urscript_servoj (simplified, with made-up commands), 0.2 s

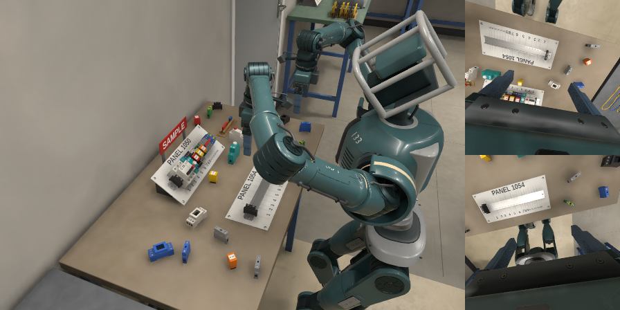R joints 134 42 -95 115 -50 98 -106, 322 -142 309, 0 0 -100, 0 -100 0, 110. L joints 129 33 -99 100 -56 97 -114, 399 119 299, 0 0 -100, 0 100 0, 110. Torso joints 399. Base. Camera 137 962 915, 29 -74 -61, -93 -37 1
right: servoj([2.3366, 0.7345, -1.6644, 2.0035, -0.8774, 1.7142, -1.8482])
right: rq_move(0)
left: servoj([2.2454, 0.5823, -1.7341, 1.7428, -0.9833, 1.6897, -1.9913])
left: rq_move(0)
set_torso([0.399])
set_base([0.000, 0.000, 0.0000])

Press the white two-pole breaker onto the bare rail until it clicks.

right: servoj([2.3157, 0.7816, -1.6966, 1.9986, -0.9242, 1.7187, -1.8306])
right: rq_move(72)
left: servoj([2.2325, 0.6208, -1.7744, 1.7433, -1.0147, 1.6721, -1.8969])
left: rq_move(88)
set_base([0.000, 0.000, 0.0001])
